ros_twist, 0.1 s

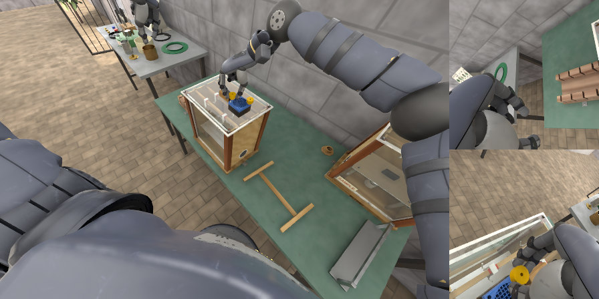R 524 156 1105, -1 0 -100, -1 100 0, 17, tips 15 28 124, 24 59 126, 6 60 125, -10 42 56, -22 41 51. L 549 440 1223, 0 32 -95, -100 0 0, 16, tips 15 -25 124, 16 -68 126, 6 -43 74, -10 -40 66, -21 -39 59. Base. Head 21 56. Camera 117 26 1416, 52 20 -83, 36 -93 0

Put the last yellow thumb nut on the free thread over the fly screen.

right_twist: {linear: {x: 0.028, y: 0.019, z: -0.032}, angular: {x: 0.00, y: 0.00, z: 0.00}}
right_gripper: {position: 0.002}
right_thumb: {thumb_x: 0.000, thumb_y: 0.000, thumb_z: 0.000}
right_index: {index_x: 0.000, index_y: 0.000, index_z: 0.000}
right_middle: {middle_x: 0.000, middle_y: 0.000, middle_z: 0.000}
right_ring: {ring_x: 0.000, ring_y: 0.000, ring_z: 0.000}
right_little: {little_x: 0.000, little_y: 0.000, little_z: 0.000}
left_twist: {linear: {x: 0.000, y: 0.000, z: 0.000}, angular: {x: 0.00, y: 0.00, z: 0.00}}
left_gripper: {position: 0.016}
left_thumb: {thumb_x: 0.000, thumb_y: 0.000, thumb_z: 0.000}
left_index: {index_x: 0.000, index_y: 0.000, index_z: 0.000}
left_middle: {middle_x: 0.000, middle_y: 0.000, middle_z: 0.000}
left_ring: {ring_x: 0.000, ring_y: 0.000, ring_z: 0.000}
left_little: {little_x: 0.000, little_y: 0.000, little_z: 0.000}
cmd_vel: {linear: {x: 0.000, y: 0.000}, angular: {z: 0.00}}
head: {pan: 0.00, tilt: 0.00}
